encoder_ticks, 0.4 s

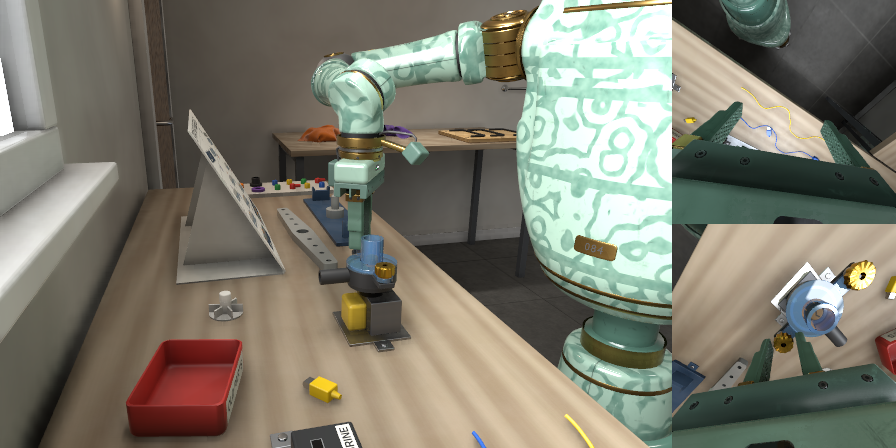R joints 79 56 -84 122 112 -107 154, 391 -231 121, 0 1 -100, 81 59 0, 32. L joints 97 63 -70 135 156 -133 124, 319 249 286, -1 0 -100, -1 100 0, 110. Torso joints 369. Base. Camera 847 327 366, -57 -77 -30, -81 59 0
2942,2681,1097,3431,3326,830,3795,32,3154,2767,1257,3586,3820,540,3454,110,369,0,0,2048

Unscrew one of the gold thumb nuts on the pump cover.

2921,2677,1123,3429,3332,808,3519,0,3153,2767,1257,3586,3820,540,3454,110,369,0,0,2048
